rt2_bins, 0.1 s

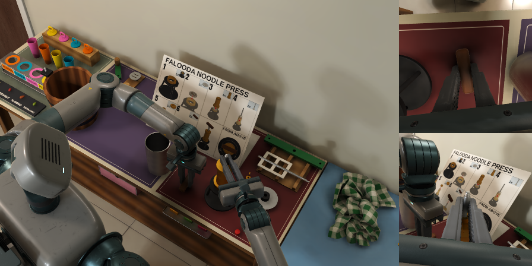R 591 -107 1009, 49 85 -17, 87 -50 0, 11. L 537 17 803, 0 0 -100, -29 96 0, 21. Base. Camera -99 -612 2198, 46 42 -78, 69 -72 2

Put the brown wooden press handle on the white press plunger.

0 128 128 128 128 128 128 255 128 128 130 128 128 128 255 128 128 128
